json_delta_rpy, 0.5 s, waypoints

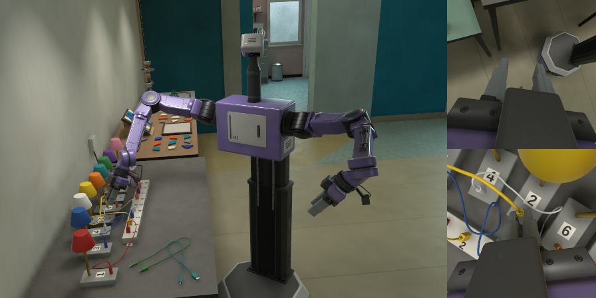R 570 -468 925, 54 -15 -83, -21 -98 3, 10. L 526 466 1118, 6 -64 -77, -99 -15 5, 40. Base. Camera 1607 829 1757, -78 -51 -36, -53 85 -4

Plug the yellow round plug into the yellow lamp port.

{"right": {"position": {"x": -0.4, "y": 1.3, "z": -42.2}, "rotation": {"roll": 1.8, "pitch": -1.3, "yaw": -0.9}, "grip": 0.00}, "left": {"position": {"x": 0.2, "y": 0.3, "z": -0.3}}, "base": {"forward": -0.1, "left": 0.0, "turn_left": 0.0}}
